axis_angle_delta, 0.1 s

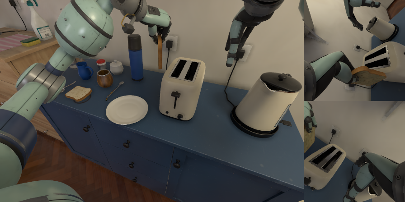R 581 -23 320, 0 0 -100, 100 0 0, 96, tips 15 -12 123, 21 106 124, 4 106 125, -13 107 122. L 639 216 313, 52 15 -84, -56 80 -21, 0, tips 15 -38 125, 17 -53 126, 6 -43 72, -10 -41 64. Camera 126 33 487, 69 29 -66, 39 -92 -1

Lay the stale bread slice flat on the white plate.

right position: 0.0 0.0 0.0
left position: -1.4 3.8 -1.3; rotation: -0.39 -0.21 0.90 10.0; thumb: 0.0 -0.5 -0.1; index: 0.1 0.5 -0.1; middle: 0.0 0.0 0.1; ring: 0.0 0.0 0.1
